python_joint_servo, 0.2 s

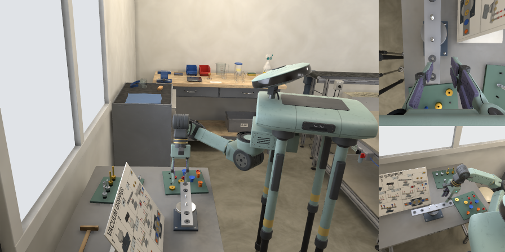R joints 35 92 -57 127 -65 97 -6, 508 218 146, -8 31 -95, 97 25 0, 40. Torso joints 615. Base. Camera 232 1404 860, 19 -91 -36, -98 -21 4
arm.servo_j([0.602, 1.599, -0.986, 2.212, -1.135, 1.686, -0.110])
arm.gripper.move(0.040)
torso.move(0.615)
base.move(0.000, 0.000, 0.000)

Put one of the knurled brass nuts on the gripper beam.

arm.servo_j([0.753, 1.667, -1.057, 2.190, -1.118, 1.720, -0.282])
